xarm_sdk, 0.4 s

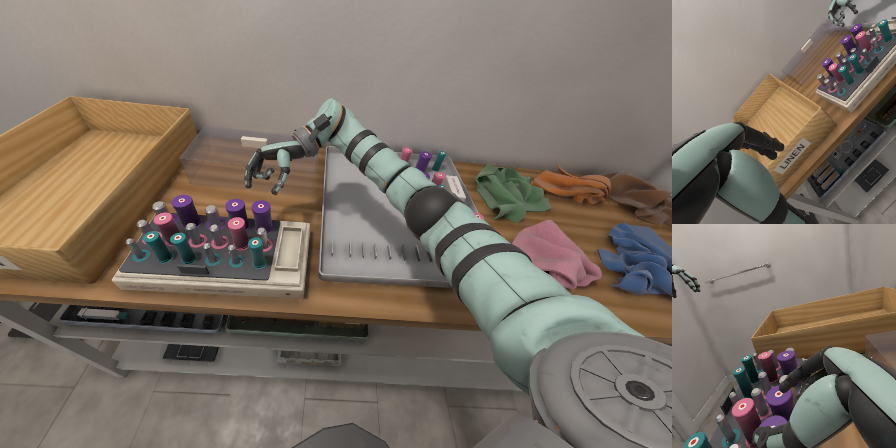R 592 -118 955, -64 56 -52, 66 75 -1, 27, tips 12 12 104, 12 66 105, 6 37 62. L 439 432 1094, 0 0 -100, -87 50 0, 81, tips 13 10 103, 18 -89 104, 3 -90 105. Base. Head -27 37. Camera 177 -38 1298, 58 -36 -73, -44 -89 9
right.set_servo_cartesian([591.8, -117.9, 955.3, -178.9, -58.8, 137.5])
right.set_gripper_position(283)
right.move_thumb(12.3, 12.1, 104.2)
right.move_index(12.5, 66.2, 105.4)
right.move_middle(5.6, 36.9, 61.7)
left.set_servo_cartesian([438.7, 431.7, 1093.9, -179.9, 0.0, -119.8])
left.set_gripper_position(850)
left.move_thumb(12.7, 10.4, 103.3)
left.move_index(17.8, -89.0, 104.3)
left.move_middle(3.4, -89.5, 105.2)
base.move(0.0, 0.0, 0.0)
head.move(-27.0, 36.8)

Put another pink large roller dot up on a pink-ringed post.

right.set_servo_cartesian([591.6, -115.5, 955.3, -178.9, -58.9, 137.4])
right.set_gripper_position(282)
right.move_thumb(12.4, 11.6, 104.2)
right.move_index(12.5, 65.8, 105.4)
right.move_middle(5.6, 36.9, 62.3)
left.set_servo_cartesian([438.7, 434.4, 1093.0, -179.9, 0.0, -119.8])
base.move(2.5, -19.4, 2.2)
